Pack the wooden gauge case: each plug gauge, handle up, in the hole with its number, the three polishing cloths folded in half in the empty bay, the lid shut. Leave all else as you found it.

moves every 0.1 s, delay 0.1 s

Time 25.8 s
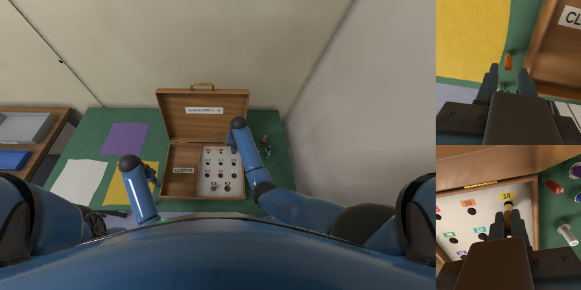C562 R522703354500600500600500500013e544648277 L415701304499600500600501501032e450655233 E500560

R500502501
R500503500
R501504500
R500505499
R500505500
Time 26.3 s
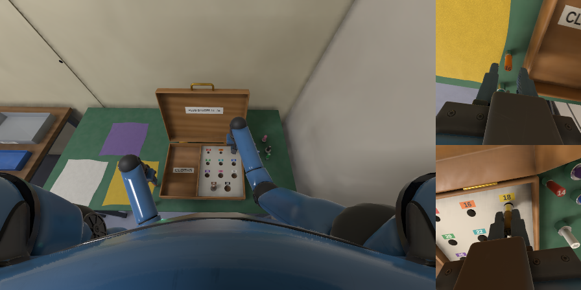C562 R522705354500600500600500500013e544648277 L415701304499600500600501501032e450655233 E500560

R500504500
R500504500
R500505500
R500505500
R500505500
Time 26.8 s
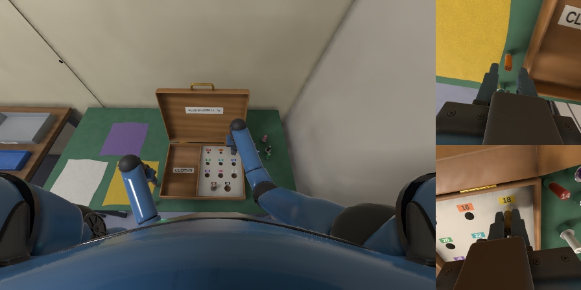C562 R522708354500600500600500500013e544648278 L415701304499600500600501501032e450655233 E500560

R500505500
R500505500
R500505500
R500504500
hold
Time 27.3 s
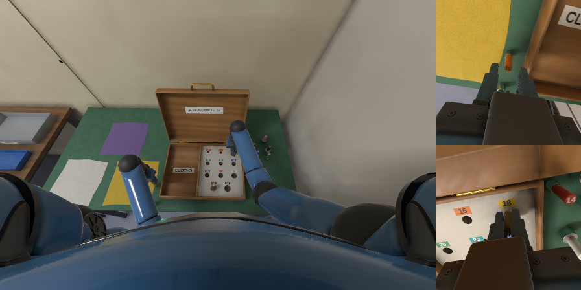C562 R522711354500600500600500500013e544647278 L415701304499600500600501501032e450655233 E500560

R500500500
hold
hold
hold
hold
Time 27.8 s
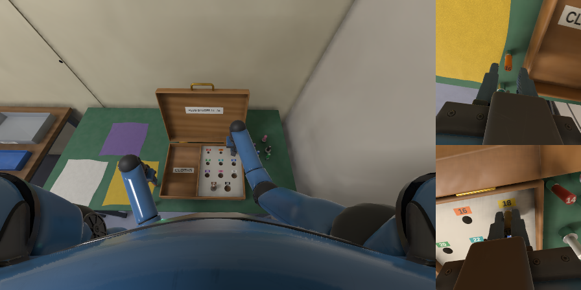C562 R522711354500600499600500500013e544647278 L415701304499600500600501501032e450655233 E500560

hold
R500500500500500500519 L500503500
L500506501
L500509501
L500511501
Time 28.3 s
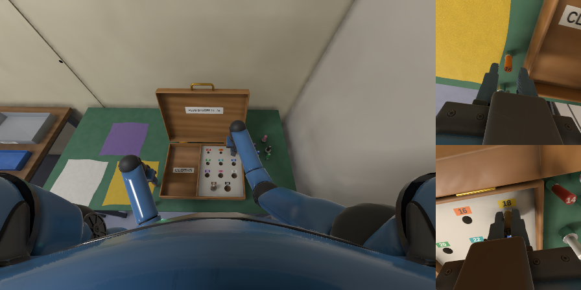C562 R522711354500600500600500500024e544647278 L415703304499600500600501501032e450655233 E500560

L500512500500501499500
L500512500
L500512500
L500512500
L500510499
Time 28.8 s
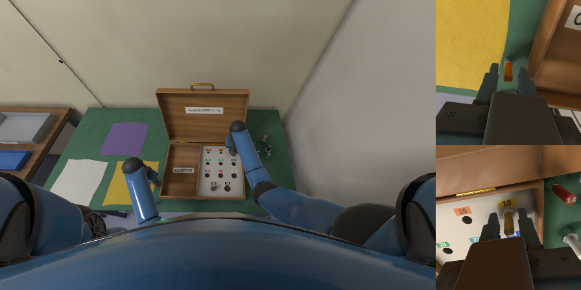C562 R522711354500600500600500500032e544647278 L415711304500600500600500500032e450655233 E500560

L500507500
L500504500
L500501500
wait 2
L500499500500500500468
hold
L500500500
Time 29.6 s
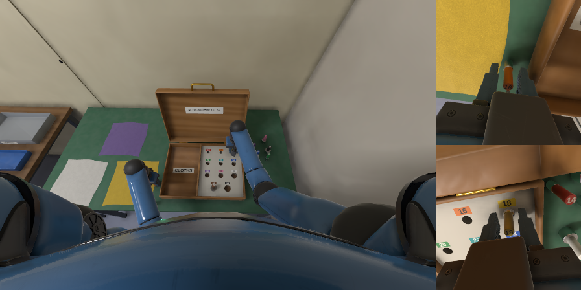C562 R522711354500600500600500500032e544647278 L415712304500600500600500500032e450655233 E500560

hold
hold
hold
hold
hold
R500497500 L500493500
